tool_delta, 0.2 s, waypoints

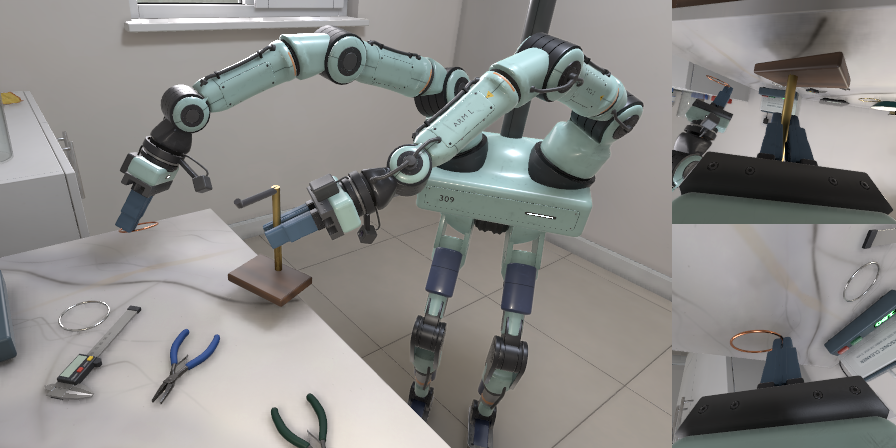R -345 402 722, -48 85 -23, -3 -28 -96, 1. L -76 352 614, -89 40 -24, 26 0 -96, 11. Camera 468, 2 47 88, 100 -4 0

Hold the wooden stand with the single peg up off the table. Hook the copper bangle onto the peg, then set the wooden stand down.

R511524474497509525499 L487499493500500500489
